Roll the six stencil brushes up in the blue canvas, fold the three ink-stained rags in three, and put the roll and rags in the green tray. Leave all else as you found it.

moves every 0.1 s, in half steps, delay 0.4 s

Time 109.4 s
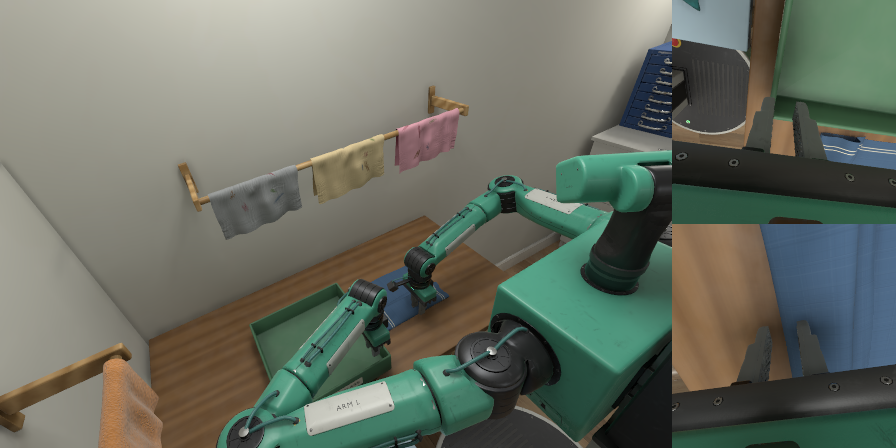C537 R538735427500600500453500588025e616660475 L497710378500600501453500588019e449648299

hold
R503492499
R502486501
R501478507 L503498504
R500474516 L504500509
R501478535 L504502527
R503486554 L504506548500500500503
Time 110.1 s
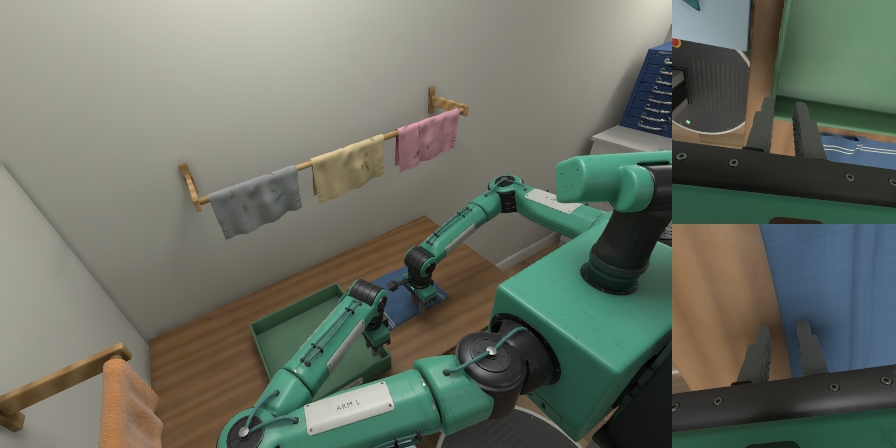C537 R539734427500600500453500588025e616659475 L497710378500600501453500588019e449648299

R505494571 L506510569
R504498580 L506510581
R502500583 L506510585
R502500581 L506512585
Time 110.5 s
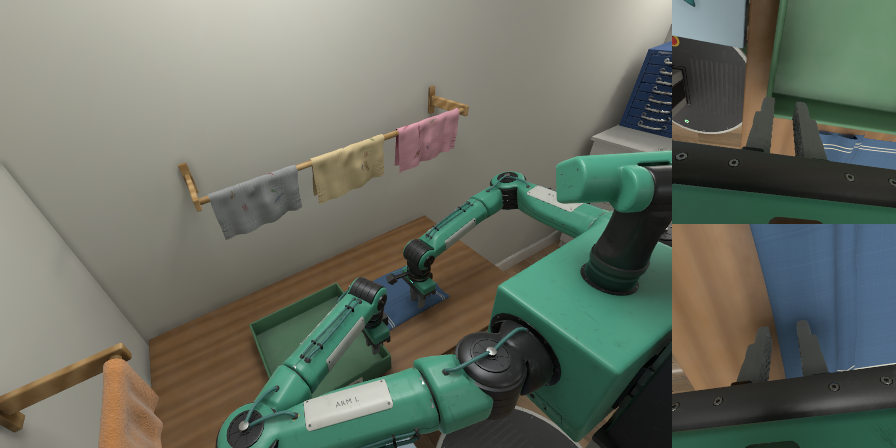C537 R538729433500600500453500588025e620657477 L497711382500600501453500588019e447648306

R503500582e521494507 L506512585e505502591
R503500582e519492506 L506512585502500501503
R504500580 L506510585
R503502574 L506512585
